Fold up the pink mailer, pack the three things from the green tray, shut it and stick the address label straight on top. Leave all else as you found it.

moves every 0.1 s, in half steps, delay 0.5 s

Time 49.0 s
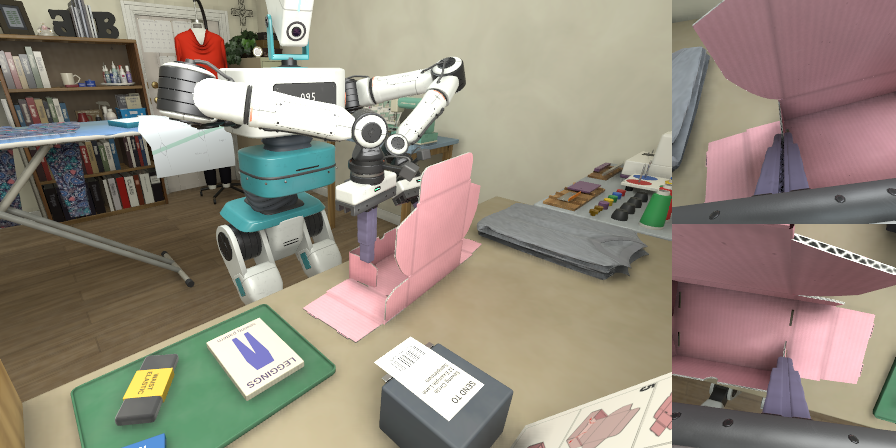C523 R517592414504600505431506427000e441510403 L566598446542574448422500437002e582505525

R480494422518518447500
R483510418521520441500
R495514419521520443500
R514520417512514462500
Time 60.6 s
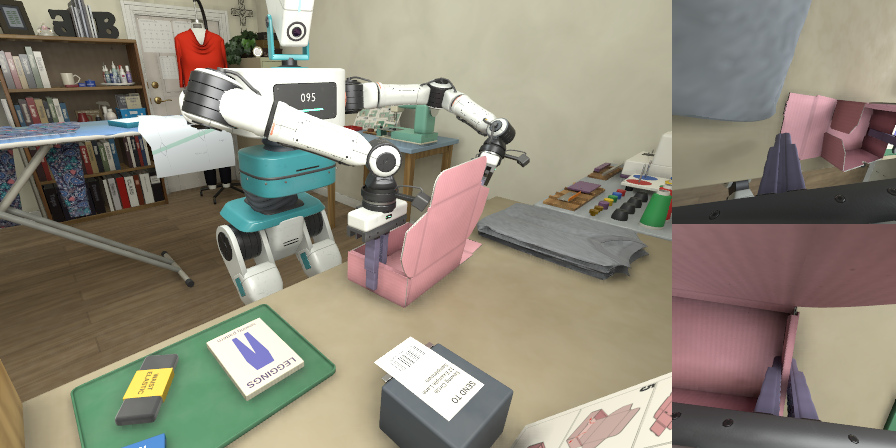C523 R521604409499600500430499429009e450512406 L589596479459582459473447420000e588520573

R498512502510500492500 L498544498
R498512502510500492500 L499540496
R498512502508500493500 L498526498
hold
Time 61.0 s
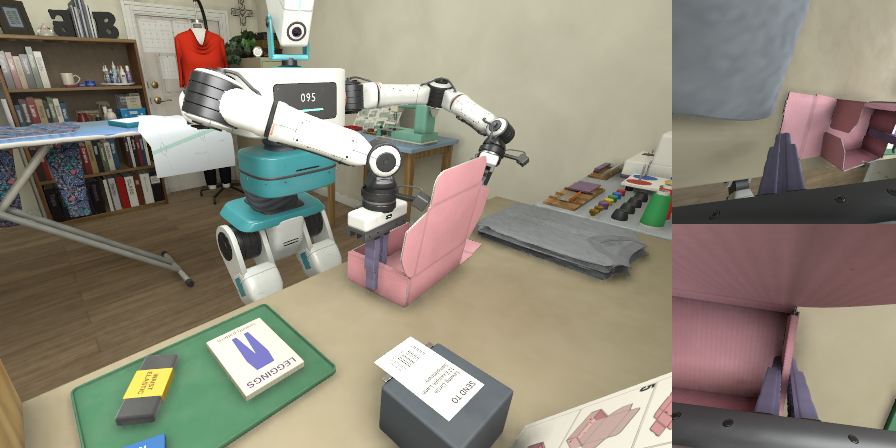C523 R521604409500600500430500429009e450512406 L589596479460582459473447420000e588520573

hold
hold
hold
L488500487e502492492
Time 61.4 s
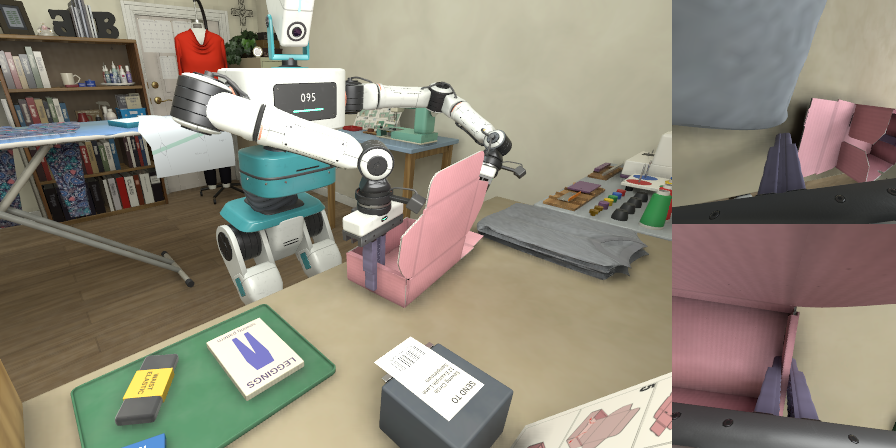C523 R521604409505600506430508429009e446513404 L588605479460582459473447420000e588523571

L477494474e503488484
L472470469501504494500
L472446469502508490500
R499512504500500502500 L460434458503514486500
R503512507500500502500 L453438451504520482530
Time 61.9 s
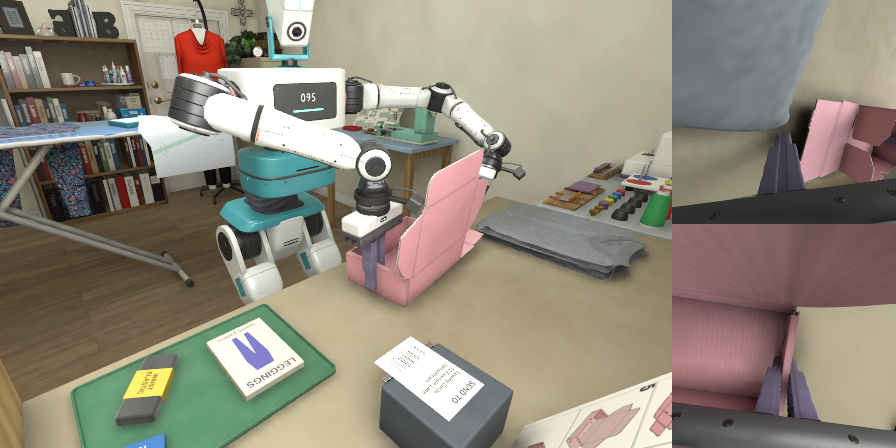C523 R521604409506600506430509429009e445514404 L588605478460582459473447420000e588523571

R503512507497500503500 L460450458504520480500
R503512507497500505500 L468462468502520482540
R503512507497500503500 L473474472499520487540e498474465
R503512507497500503500 L474482470498518491539
